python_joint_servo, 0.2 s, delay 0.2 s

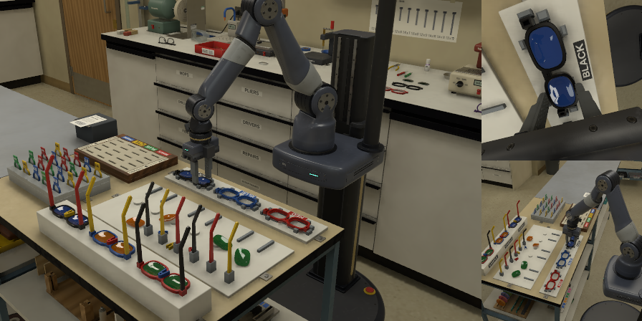R joints 22 40 99 1 41 69, 442 -151 28, 0 1 -100, -100 3 0, 44. Torso joints 540. Base. Camera 1452 892 730, -69 -60 -41, -66 75 1
arm.servo_j([0.382, 0.700, 1.724, 0.013, 0.718, 1.206])
arm.gripper.move(0.044)
torso.move(0.540)
base.move(0.000, 0.000, 0.000)

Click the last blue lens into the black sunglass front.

arm.servo_j([0.377, 0.692, 1.726, 0.000, 0.721, 1.221])
arm.gripper.move(0.013)
